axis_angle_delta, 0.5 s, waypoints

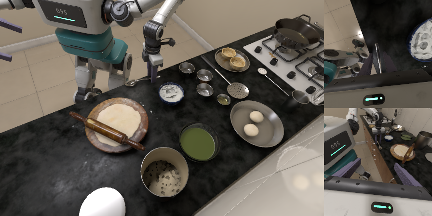R 407 -27 249, -34 77 -54, 93 34 -10, 128. L 204 429 12, 0 0 -100, 79 61 0, 38. Camera 808 576 671, -55 -7 -83, -23 97 7

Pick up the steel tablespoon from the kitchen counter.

right position: 0.0 0.1 0.0; rotation: -0.94 0.34 -0.10 0.1
left position: -0.1 0.1 -0.1; gripper: 0.0
